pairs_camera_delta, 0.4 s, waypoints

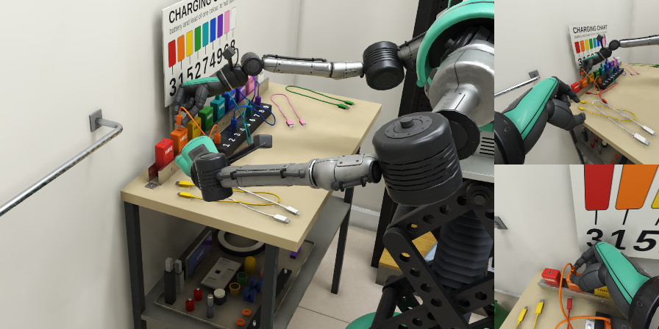R -163 -112 1441, -40 90 -15, -88 -34 35, 1, tips 14 36 124, 16 58 126, 7 45 62, -10 43 55, -22 42 50. L -62 9 1149, 17 39 91, 52 75 -42, 14, tips 15 -26 124, 15 -67 126, 6 -44 74, -10 -40 66, -21 -39 60. Base. Camera 744, 4 -87 -50

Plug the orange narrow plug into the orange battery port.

R: position x=+0 y=+3 z=+1 rotation rx=-1.6 ry=+0.7 rz=+0.6 grip=-1 thumb thumb_x=+3 thumb_y=+13 thumb_z=-4 index index_x=+2 index_y=-14 index_z=-4 middle middle_x=+0 middle_y=+0 middle_z=+1 ring ring_x=+0 ring_y=+0 ring_z=+0 little little_x=+1 little_y=+0 little_z=+1 | L: position x=+0 y=+0 z=+0 grip=+1 thumb thumb_x=+0 thumb_y=+0 thumb_z=+0 index index_x=+0 index_y=+0 index_z=+0 middle middle_x=+0 middle_y=+1 middle_z=+0 ring ring_x=+0 ring_y=+0 ring_z=+0 little little_x=+0 little_y=+0 little_z=+0 | base forward=+0 left=+0 turn_left=+0.0
